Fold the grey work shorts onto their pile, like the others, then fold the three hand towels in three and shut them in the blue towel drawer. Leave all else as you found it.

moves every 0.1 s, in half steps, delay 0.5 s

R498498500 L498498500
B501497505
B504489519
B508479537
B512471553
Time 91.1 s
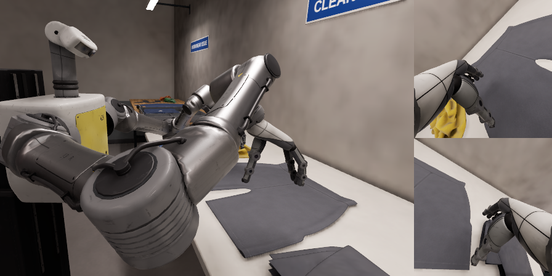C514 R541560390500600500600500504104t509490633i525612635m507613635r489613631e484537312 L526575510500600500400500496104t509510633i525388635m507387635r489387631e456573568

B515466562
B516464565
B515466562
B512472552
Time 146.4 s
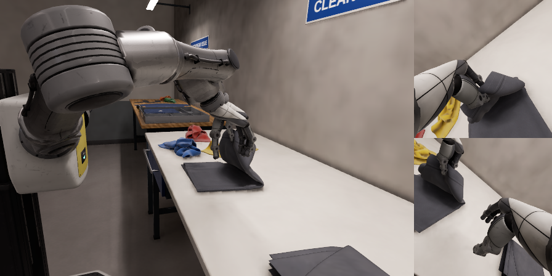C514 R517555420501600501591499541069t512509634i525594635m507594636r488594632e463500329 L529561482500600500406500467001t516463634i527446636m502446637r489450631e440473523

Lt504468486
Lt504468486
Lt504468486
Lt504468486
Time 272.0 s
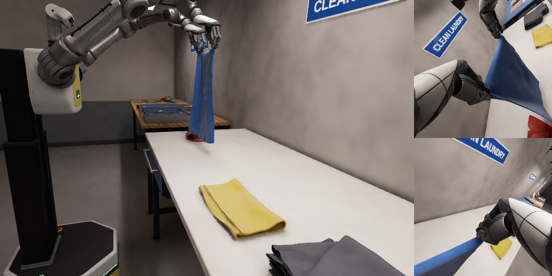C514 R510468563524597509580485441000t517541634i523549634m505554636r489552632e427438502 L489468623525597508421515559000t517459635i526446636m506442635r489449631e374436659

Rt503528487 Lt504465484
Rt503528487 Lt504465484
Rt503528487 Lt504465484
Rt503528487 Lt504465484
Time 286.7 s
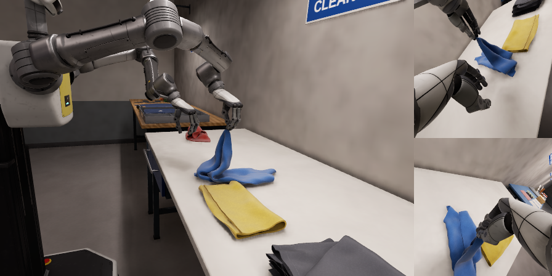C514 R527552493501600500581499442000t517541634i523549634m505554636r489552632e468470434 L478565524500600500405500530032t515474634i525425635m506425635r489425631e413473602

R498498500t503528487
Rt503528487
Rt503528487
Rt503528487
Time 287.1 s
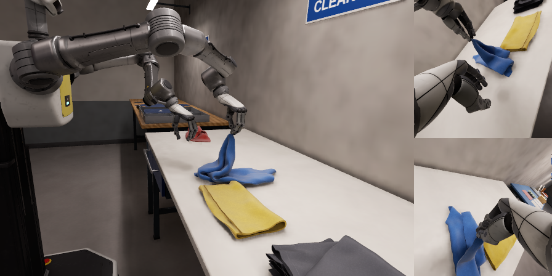C514 R531555495500600500581500442000t517541634i523549634m505554636r489552632e469474438 L477570521500600500404500527032t515474634i525425635m506425635r489425631e416479599

Rt503528487 L498498502
Rt503528487
Rt503528487
Rt503528487
Rt503528487
Rt503528487
R498496500t503528487 L498500500
R498494502t503528487 L500500496
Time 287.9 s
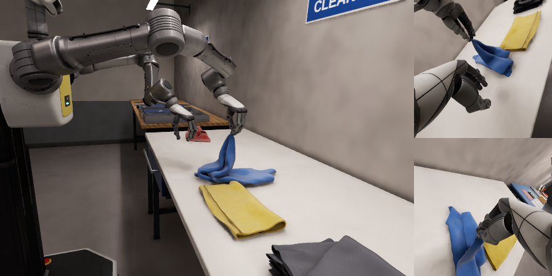C514 R531556495500600500581500442000t517541634i523549634m505554636r489552632e469475438 L477571521500600500404500527032t515474634i525425635m506425635r489425631e416479599

R500490502t503528487 L503504490
R502486502t503528487 L506508482500502500500
R504482502t503528487 L508514477500504500500
R506478503t503528487 L510516473500504500500e519514472
R506476503t503528487 L513516471500504500500e519514472
R506474503t503528487 L513516471500506498500e519518470
R506476505t503528487 L513516471500506498500
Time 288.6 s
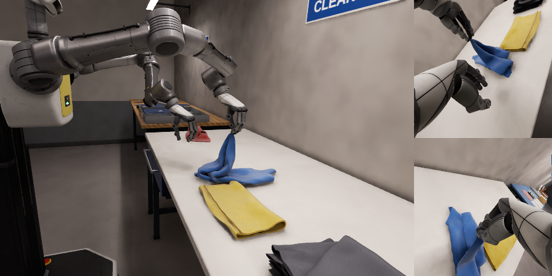C514 R532555495500600500581500442000t517541634i523549634m505554636r489552632e469474438 L478571519500600500404500527032t515474634i525425635m506425635r489425631e417480598

R506476505t503528487 L513518471
R506478503t503528487 L513516471498504500500
R506480503t503528487 L510514475
R504484502t503528487 L508510483500504500500
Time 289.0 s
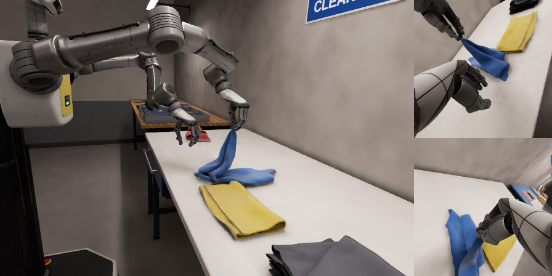C514 R533550495500600500581500442000t517541634i523549634m505554636r489552632e468473439 L481575514500600500405500530032t515474634i525425635m506425635r489425631e421482593

R500488502t503528487 L503506488
R498492500t503528487 L501502494
Rt503528487
R498496502t503528487
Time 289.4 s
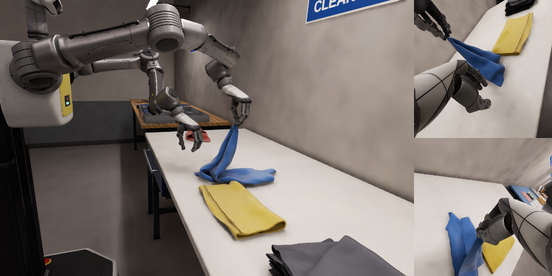C514 R535546496500600500581500442000t517541634i523549634m505554636r489552632e468472440 L484579507500600500406500534032t515474634i525425635m506425635r489425631e424486587

Rt503528487
Rt503528487
Rt503528487
Rt503528487 L498498500t500498500i499502500m500502500r500502500
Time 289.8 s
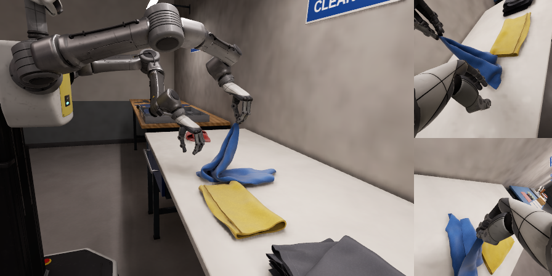C514 R536544496500600500581500442000t517541634i523549634m505554636r489552632e468471440 L485581505500600500406499535032t515474634i525425635m506425635r489425631e425488585

Rt503528487 L500500498500502498500t500497500m500501500
Rt503528487 L504502496t501491498i499504499m500502499
Rt503528487 L511506491500504500500t500498500i500501500m500501500
Rt503528487 L515510487500508500500t500502500
Rt503528487 L520514484500510500500
Rt503528487 L522516484498510500500
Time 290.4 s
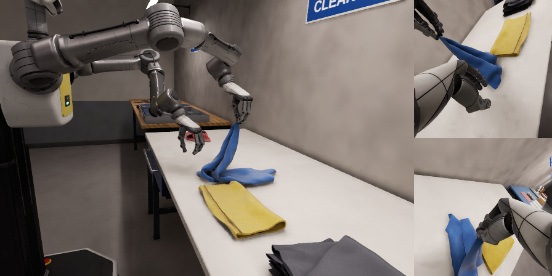C514 R536544496500600500581500442000t517541634i523549634m505554636r489552632e468471440 L485581505500600500406500535032t515473634i525426635m506426635r489425631e425488585

Rt503528487 L522518484498510500500
Rt503528487 L519520488500510498500
Rt503528487 L515522487500512498500e508514475
Rt503528487 L515524491500512498500
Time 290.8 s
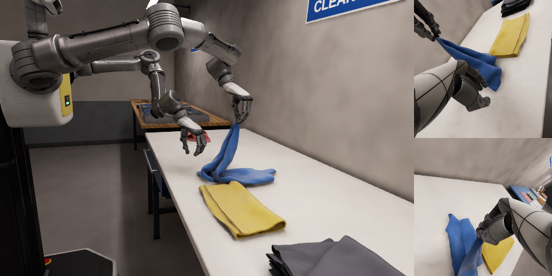C514 R536544496500600500581500442000t517541634i523549634m505554636r489552632e468471440 L488582503500600500408500538026t515469634i525428635m506427635r489427631e426489582

Rt503528487 L513524491500508500500
Rt503528487 L510526495500506500500
Rt503528487 L510526495
Rt503528487 L509528495498504498500
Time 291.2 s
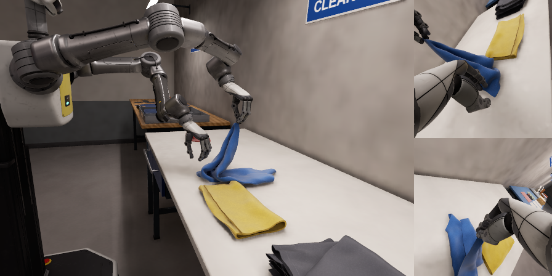C514 R536544496500600500581500442000t517541634i523549634m505554636r489552632e468471440 L493586500500600500411500545028t515472634i525428635m506427635r489427631e428492578

Rt503528487 L506528497
Rt503528487 L504524498500504498500
Rt503528487 L502518500
Rt503528487 L498512500
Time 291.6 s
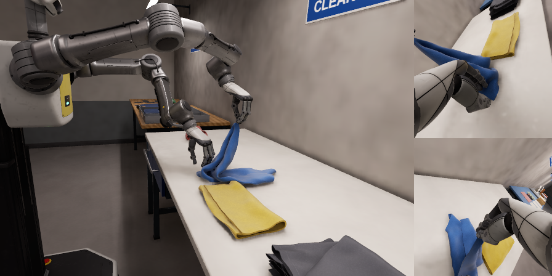C514 R536544496500600500581500442000t517541634i523549634m505554636r489552632e468471440 L496592498499600501414499551028t515472634i525428635m506427635r489427631e430495573

Rt503528487
Rt503528487
Rt503528487
Rt503528487 L496502502500500502500i500499500
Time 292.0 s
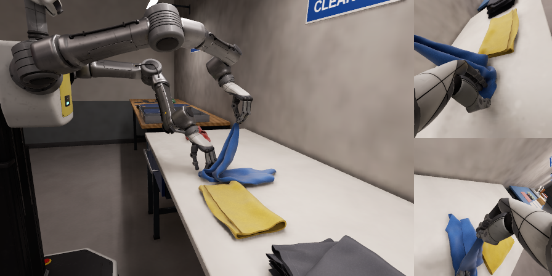C514 R536544496500600500581500442000t517541634i523549634m505554636r489552632e468471440 L498598497500600500415500553028t515472634i525428635m506427635r489427631e430501571

Rt503528487
Rt503528487 Li501499500m500499501r500499500
Rt503528487 Lt500499500i501500500m500501500r500501500
Rt503528487 L496504502t501496500i500504500m500504500r500505500
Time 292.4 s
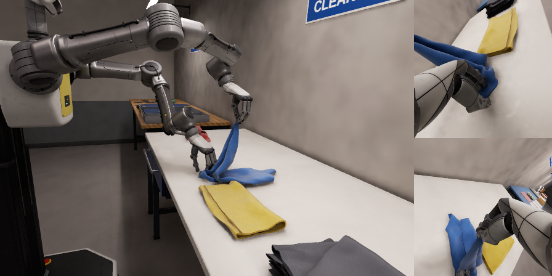C514 R536544496500600500581500442000t517541634i523549634m505554636r489552632e468471440 L499599497501600500416501554028t515472634i525428635m506428635r489427631e430503571

Rt503528487 L498506500m500505500
Rt503528487 L498508500t501496500i500504500r500505500
Rt503528487 Lt500497500i500504500m500504500r500505500
Rt503528487 Lt500497500i500504500m500504500r500505500
Rt503528487 L496508502t500497500i500504500r500505500
Rt503528487 Lt500497500i500504500m500504500r500505500
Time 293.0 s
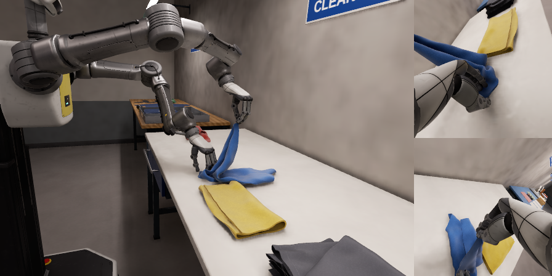C514 R536544496500600500581500442000t517541634i523549634m505554636r489552632e468471440 L499599497501600500416501554026t515470634i525428635m506429635r489428631e430503571

Rt503528487 Lt500497500i500504500r500505500
Rt503528487 Lt501497500i500504500m500503501r500505500
Rt503528487 Lt501496500i500505500m500503501r500505500
Rt503528487 Li500505500m500504500r500505500
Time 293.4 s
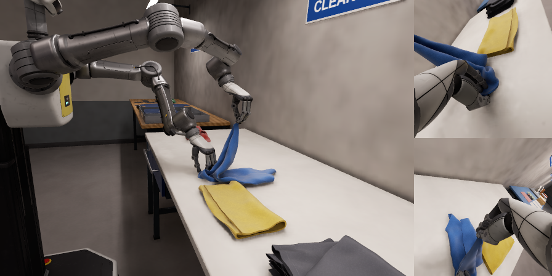C514 R536544496501600500581500442000t517541634i523549634m505554636r489552632e468471440 L499600496501600500416501554016t516466634i525433635m506434635r489435631e430503570

Rt503528487 Lt501496500i500505500m500504500r500505500
Rt503528487 L494508501t501496500i500506500m500504500
Rt503528487 Lt501495500m500504500
Rt503528487 Lt501493500i500500499m500505500
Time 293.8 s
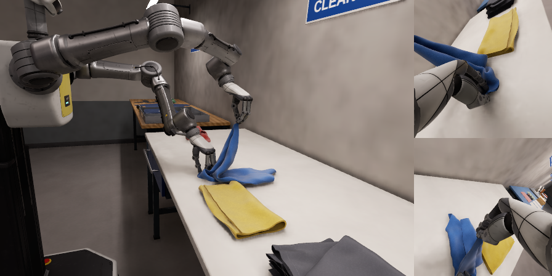C514 R536544496500600500581500442000t517541634i523549634m505554636r489552632e468471440 L499600496501600500416501554009t516462634i525437635m506438635r489442631e430503570

Rt503528487 Lt501490497i499506498m500503499
Rt503528487 Lt503478492i497513495m500506497
Rt503528487 Lt504468486i495520492m499510495
Rt503528487 Lt504466485i495520492
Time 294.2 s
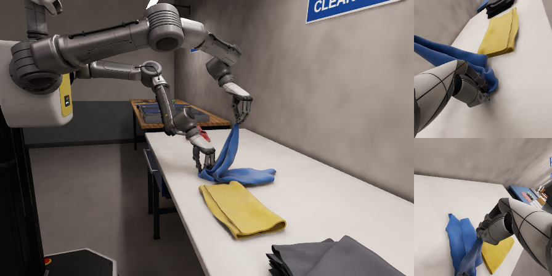C514 R536544496500600500581500442000t517541634i523549634m505554636r489552632e468471440 L500599496501600500416501554003t517461635i525442636m506441635r489448631e430503570

Rt503528487 Lt504466485
Rt503528487 Lt504465484m499510496
Rt503528487 Lt505463484
Rt503528487 Lt505463484
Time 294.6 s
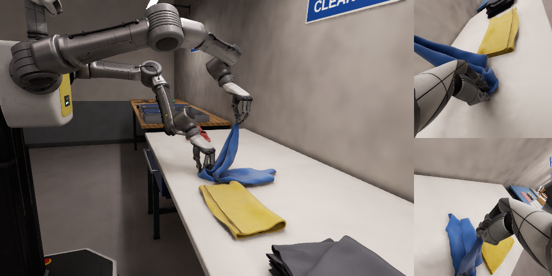C514 R536544496501600500581500442000t517541634i523549634m505554636r489552632e468471440 L499599496501600500416501554000t517460635i525444636m507443635r489448631e430503570

Rt503528487 Lt505463484
Rt503528487 L494506501t505463484
Rt503528487 L494500503t505463484
R498496502t503528487 L493490505t505464484
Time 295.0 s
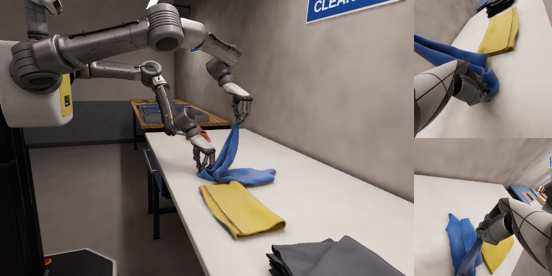C514 R536544497500600500581500442000t517541634i523549634m505554636r489552632e468471440 L500600497501600500416501554000t516462636i525448635m506446634r489448631e430503570

R496494502t503528487 L493474507t505464484
R496490502t503528487 L493456509t505464484
R496490502t503528487 L491444511t505464484e497446508
R496490500t503528487 L491440515t505464484e495438508
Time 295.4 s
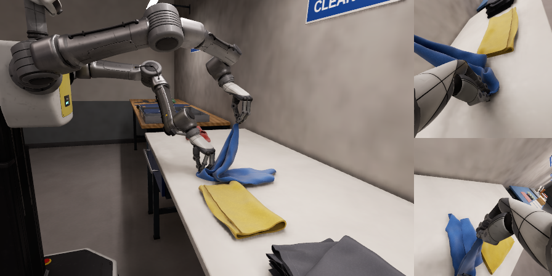C514 R536544496501600500581500442000t517541634i523549634m505554636r489552632e468471440 L499600496500600500416500554000t516461636i524449635m505446634r489448631e430503570

R496492500t503527487 L490442517t505464484
R496492500t503527487 L492444521500502500500t505464484
R496490502t503527488 L494444524t505464484
R496488502t503528488 L494446526t505464484
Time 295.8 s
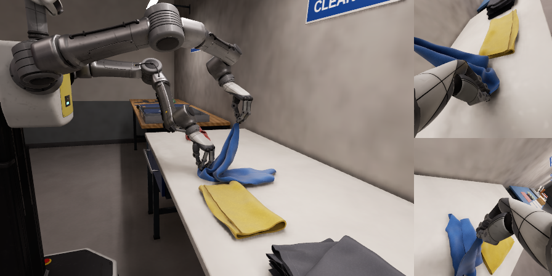C514 R536544496500600500581500442000t517541634i523549634m505554636r489552632e468471440 L499595497500600500416500554000t516461636i524449635m505446635r489448631e430499572

R496488502t503528488 L493446528t505464484
R494490499t503528488 L493448530500502502500t505464484
R494490499t503528488 L497446534t505464484e484436499
R494488497t503528488 L497446534500502500500t505464484e482436496
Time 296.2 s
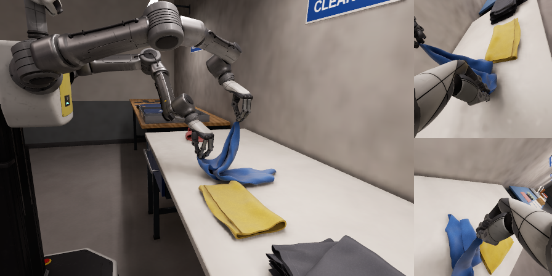C514 R536542496500600500581500442000t517541634i523549634m505554636r489552632e468470440 L497583501501600500416501554000t516461636i524449635m505446635r489448631e429487575

R494488497t503527487 L497448538t505464484
R494488499t503528487 L496450542500502500500t505464484
R494486499t503528487m500489494 L498452544t505464484
R494486499t503527487 L498452546t505464484
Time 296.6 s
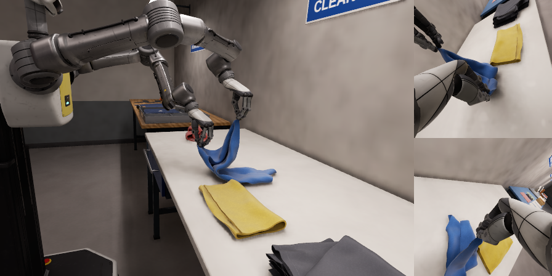C514 R536540496500600500581500442000t517541634i523550634m505554636r489552632e467469439 L497572506500600500416500555000t516461636i524449635m505446635r489448631e425476578

R494486497t503527487 L498454546502502502500t505464484
R494484497t503527488m502490495 L498456548t505464484
R494484495t503527488 L500454548500502500500t505464484e479424418
R494486495t503527488 L497458550500502498500t505464484e482442430
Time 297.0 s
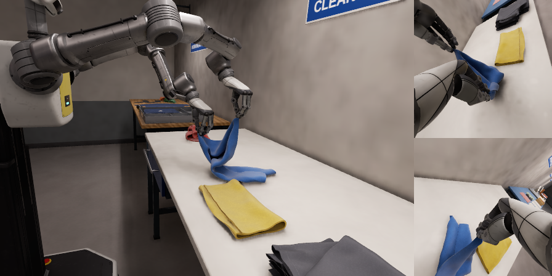C514 R535539496500600500581500442000t517542634i523550634m505554636r489552632e467468439 L497562514501600500417501556000t516461636i524449635m505446635r489448631e421463580

R494486499t503527488 L497464550t505464484e485464463
R494488499t503527488 L498472544t505464484e492490503
R496492502t503528488 L497482534t505464484e496504520
R496494502t503528488 L496490522t505464484e501508516
